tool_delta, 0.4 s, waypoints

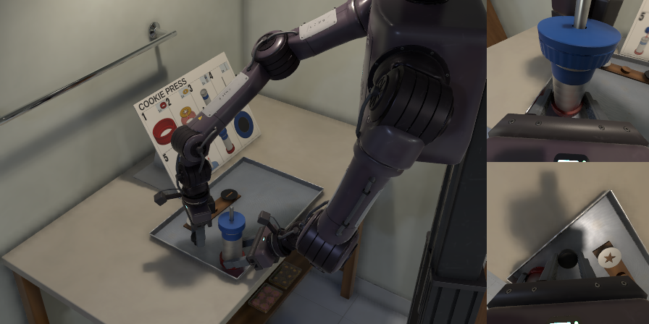R -118 1041 1140, 0 100 1, -34 -1 94, 36. L -27 1056 1090, -82 52 26, 30 -1 95, 62. Base. Camera 1082, 0 58 82, 100 0 0

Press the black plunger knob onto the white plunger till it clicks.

R480480361500501498490 L500500500500500500490 B500500500
